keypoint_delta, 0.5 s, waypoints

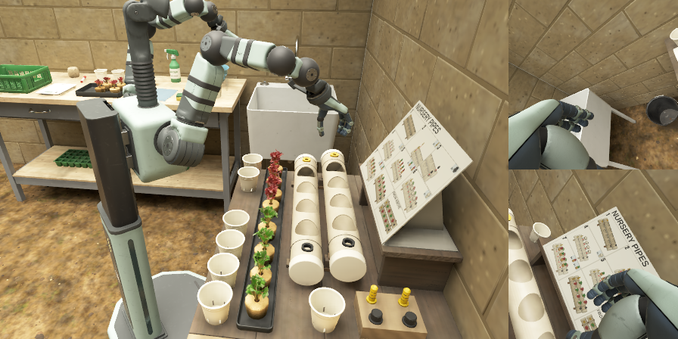R 216 396 906, 0 100 1, 96 -1 27, 44, tips 13 13 104, 18 69 105, 3 71 105, -10 70 102. L -82 313 1443, 0 100 0, -83 0 -56, 81, tips 13 10 103, 18 -89 104, 3 -90 105, -11 -90 102. Base. Camera 796, 0 50 87, 100 0 0

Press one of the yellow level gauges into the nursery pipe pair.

R553620352494499515508499479t499497500i500499500m500498500r500499500 L500500499501500500501500500 B500500500
